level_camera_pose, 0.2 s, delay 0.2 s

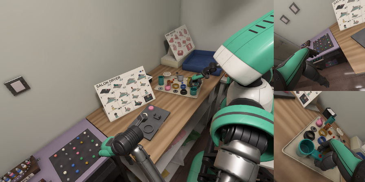R 391 763 991, 1 100 1, -87 0 50, 25, tips 15 26 124, 23 66 126, 6 66 125, -10 40 63, -21 39 57. L -150 521 294, 0 100 0, 85 0 -52, 96, tips 15 12 123, 21 -106 124, 4 -106 125, -13 -107 122, -28 -104 102. Base. Camera 799, -9 59 80, 99 15 0
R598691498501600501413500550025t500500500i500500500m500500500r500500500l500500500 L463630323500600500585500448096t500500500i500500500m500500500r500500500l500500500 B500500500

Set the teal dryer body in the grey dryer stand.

R596680497501600501413500550010t502522494i498488497m499489496r500500496l500501497
